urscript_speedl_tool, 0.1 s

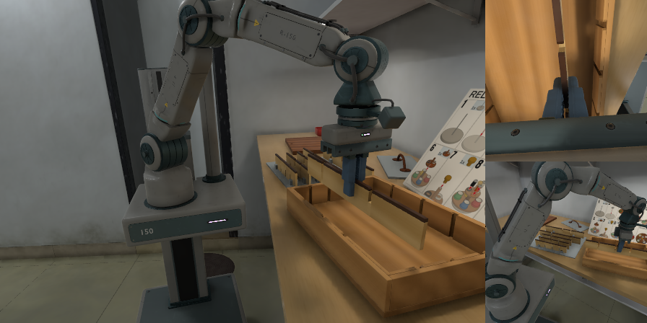R 192 198 476, 0 100 3, -97 1 -24, 5. Base. Camera 313, -2 27 96, 100 6 0

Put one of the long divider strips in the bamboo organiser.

speedl(in_tool([0.020, 0.008, 0.002, 0.00, 0.00, 0.00]), a=5)
rq_move(255)
set_base([0.000, 0.000, 0.00])
